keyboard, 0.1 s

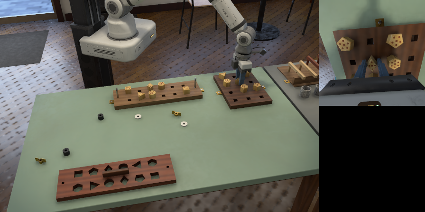R 342 823 1222, 0 100 0, 17 0 -99, 31. Base. Camera 1642, -3 62 79, 100 4 0

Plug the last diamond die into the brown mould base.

> x14
